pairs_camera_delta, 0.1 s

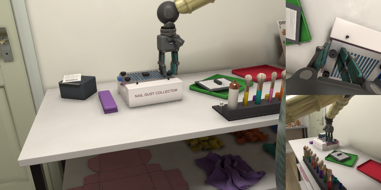R 108 -105 1023, 4 93 36, -96 14 -25, 37. Base. Camera 387, -4 -93 -37

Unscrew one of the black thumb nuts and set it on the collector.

position x=+0 y=-1 z=+0 rotation rx=+1.7 ry=+25.2 rz=+9.5 | base forward=+0 left=+0 turn_left=+0.0
